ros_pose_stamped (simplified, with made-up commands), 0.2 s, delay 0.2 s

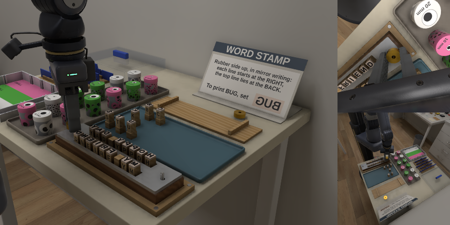R 328 -99 47, 0 0 -100, 73 68 0, 23. Base. Camera -165 -457 333, 86 30 -41, 34 -94 1
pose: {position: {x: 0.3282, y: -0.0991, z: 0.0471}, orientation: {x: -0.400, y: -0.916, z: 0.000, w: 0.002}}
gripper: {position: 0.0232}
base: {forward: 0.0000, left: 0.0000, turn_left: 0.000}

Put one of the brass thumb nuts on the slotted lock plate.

pose: {position: {x: 0.3285, y: -0.0989, z: 0.0461}, orientation: {x: -0.776, y: -0.631, z: 0.001, w: 0.005}}
gripper: {position: 0.0128}
base: {forward: -0.0001, left: -0.0001, turn_left: 0.000}
